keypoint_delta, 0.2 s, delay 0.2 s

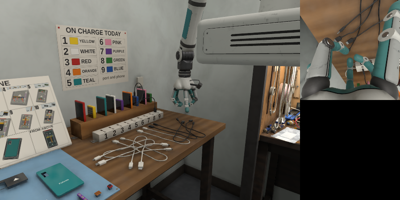R 167 265 977, 0 100 0, -94 0 33, 21, tips 0 -18 132, 110 -35 132, 11 15 132, -11 15 132, -113 -37 129. Base. Camera 354, 0 23 97, 100 1 0

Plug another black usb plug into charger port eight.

R500516499504501499495501503t500497500i503499497m501502500r498502500l500500500 B500500500
